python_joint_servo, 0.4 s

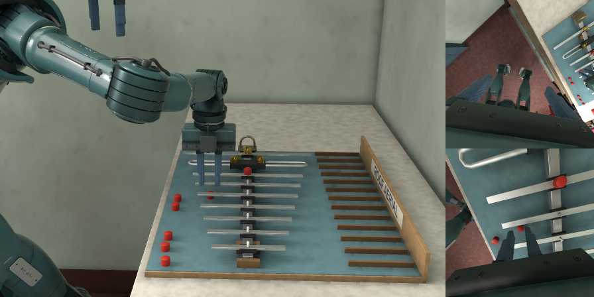R joints 38 78 -54 113 -105 80 -15, 367 -384 58, 0 0 -100, 74 -67 0, 23. L joints 110 14 -81 101 -68 99 -90, 352 -10 337, 0 0 -100, 0 -100 0, 110. Torso joints 386. Base. Camera -374 -1314 564, 60 72 -34, 77 -64 0
right.servo_j([0.659, 1.353, -0.936, 1.968, -1.837, 1.398, -0.256])
right.gripper.move(0.023)
left.servo_j([1.925, 0.247, -1.418, 1.765, -1.182, 1.728, -1.565])
left.gripper.move(0.110)
torso.move(0.386)
base.move(0.000, 0.000, 0.000)

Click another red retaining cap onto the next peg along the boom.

right.servo_j([0.655, 1.351, -0.938, 1.961, -1.838, 1.392, -0.261])
